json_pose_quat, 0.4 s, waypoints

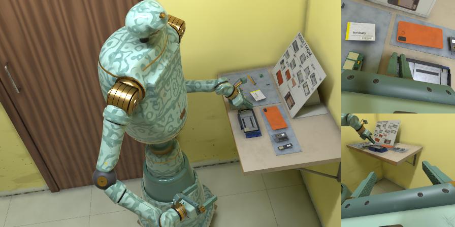R 322 -270 912, 46 88 -7, 87 -43 24, 110. L 365 323 877, 59 31 -75, 46 -89 0, 6. Base. Camera 741 -1170 2285, -36 64 -68, 92 37 -14
{"right": {"position": [0.322, -0.270, 0.912], "rotation": [0.279, -0.574, -0.454, -0.622], "gripper": 0.110}, "left": {"position": [0.365, 0.323, 0.877], "rotation": [0.086, -0.909, -0.220, -0.344], "gripper": 0.006}, "base": [0.000, 0.000, 0.000]}

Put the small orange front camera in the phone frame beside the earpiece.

{"right": {"position": [0.323, -0.270, 0.912]}, "left": {"position": [0.364, 0.323, 0.869], "rotation": [0.081, -0.912, -0.208, -0.345], "gripper": 0.007}}
